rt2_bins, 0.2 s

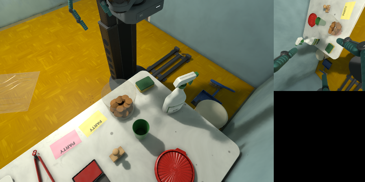R 214 -292 377, 70 6 -72, -32 -86 -39, 128. Camera 711 -557 710, -40 36 -84, 67 74 0

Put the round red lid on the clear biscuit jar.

0 128 128 128 128 128 128 80
